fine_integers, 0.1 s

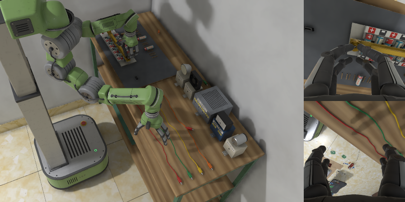R 330 -540 92, 1 -11 -99, 63 -77 9, 126, tips 18 -74 147, 18 74 147, -18 74 147, -18 -74 147. L 478 14 72, 0 0 -100, -19 98 -1, 6, tips 19 13 147, 18 -9 145, -18 -12 146, -18 11 147. Base. Camera -49 -1109 1206, 33 52 -78, 88 -47 6
32977,-53981,9159,28548,10217,-493,12610,1842,-7384,14667,1842,7365,14673,-1842,7365,14673,-1842,-7366,14673,47842,1407,7155,-2989,31250,-79,598,1870,1318,14663,1842,-880,14518,-1842,-1155,14640,-1842,1126,14676,0,0,0

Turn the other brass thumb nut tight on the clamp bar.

33051,-53974,9156,28559,10220,-518,12610,1842,-7381,14668,1842,7362,14675,-1842,7362,14675,-1842,-7362,14675,47677,519,6222,5871,30811,41,887,1870,1018,14663,1842,-1395,14913,-1842,-1198,14710,-1842,1150,14702,-10,-6,1
